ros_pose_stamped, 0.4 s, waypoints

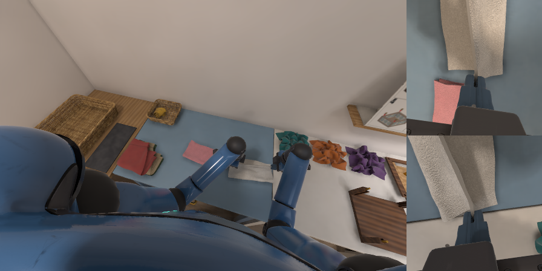R 486 -270 861, 9 8 -99, 99 7 9, 2. L 440 -56 891, 14 -11 -98, -99 7 -15, 3. Base. Camera 99 18 1610, 54 15 -83, 27 -96 0
right_pose: {position: {x: 0.4858, y: -0.2704, z: 0.8610}, orientation: {x: 0.681, y: 0.730, z: 0.058, w: 0.006}}
right_gripper: {position: 0.0025}
left_pose: {position: {x: 0.4405, y: -0.0559, z: 0.8910}, orientation: {x: -0.677, y: 0.730, z: -0.091, w: 0.014}}
left_gripper: {position: 0.0032}
base: {forward: 0.0000, left: 0.0000, turn_left: 0.000}

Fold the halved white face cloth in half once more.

right_pose: {position: {x: 0.4561, y: -0.2789, z: 0.8889}, orientation: {x: 0.674, y: 0.727, z: 0.116, w: 0.061}}
right_gripper: {position: 0.0000}
left_pose: {position: {x: 0.4246, y: -0.0594, z: 0.9082}, orientation: {x: -0.673, y: 0.729, z: -0.120, w: 0.044}}
left_gripper: {position: 0.0052}
base: {forward: 0.0000, left: -0.0002, turn_left: 0.000}
